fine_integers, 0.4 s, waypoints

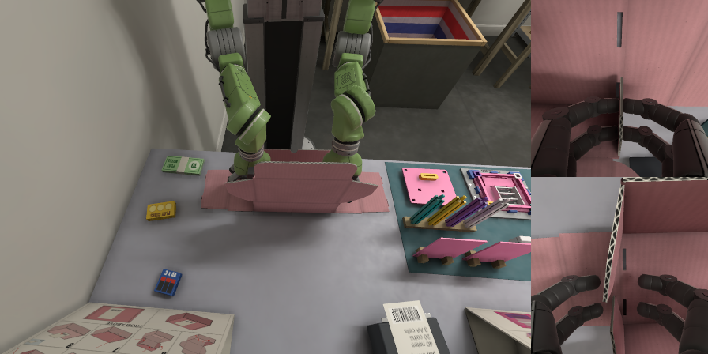R 472 -114 23, 0 0 -100, 6 100 0, 40, tips 19 -28 130, 18 28 130, -18 28 130, -18 -28 131. L 535 106 38, 39 -2 -92, 6 100 0, 0, tips 19 8 129, 18 -6 129, -18 -7 130, -18 8 130. Base. Camera 864 -86 661, -55 1 -84, 3 100 -1
47212,-11427,2260,943,31379,-17,4005,1885,-2807,13032,1842,2798,13045,-1842,2807,13050,-1842,-2781,13052,53481,10583,3831,783,27439,-185,0,1867,788,12895,1842,-639,12917,-1842,-656,13035,-1842,775,12998,0,0,0

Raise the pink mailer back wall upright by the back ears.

47211,-11447,2224,935,31428,26,4062,1886,-2823,13033,1842,2807,13037,-1842,2816,13041,-1842,-2798,13016,53082,10626,3557,747,26354,-239,0,1861,-417,12091,1842,1684,11085,-1842,1744,10840,-1842,-1828,10799,7,-7,-7
